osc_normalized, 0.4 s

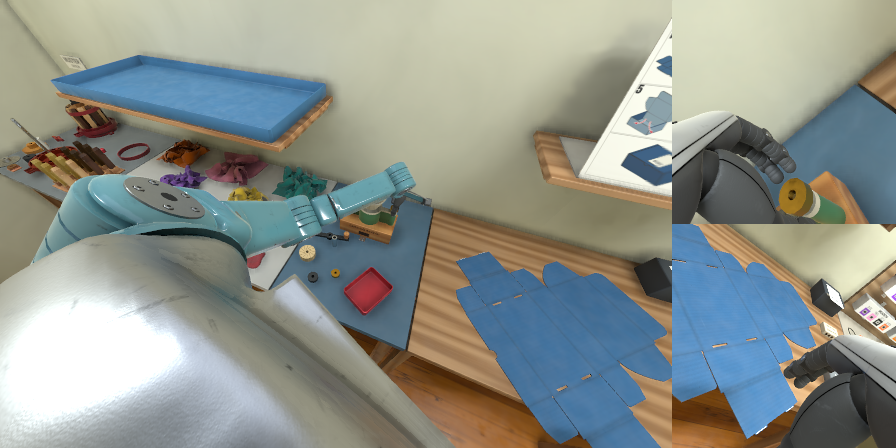R 385 -398 155, 0 0 -100, 100 0 0, 96, tips 15 -12 123, 21 106 124, 4 106 125. L 600 312 145, 0 0 -100, -87 -49 0, 44, tips 15 -18 125, 24 -76 126, 6 -77 125. Base. Head 47 50. Camera 82 56 699, 44 47 -77, 73 -68 0

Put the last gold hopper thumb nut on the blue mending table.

[0.000, 0.000, 0.000, 0.000, 0.000, 0.000, -1.00, 0.000, 0.000, 0.000, 0.000, 0.000, 0.000, 0.000, 0.000, 0.000, -0.002, -0.004, 0.002, 0.000, 0.000, 0.000, 0.13, -0.002, -0.012, -0.001, 0.000, 0.015, 0.002, 0.000, 0.016, 0.000, 0.000, 0.000, 0.000, 0.000, 0.000]
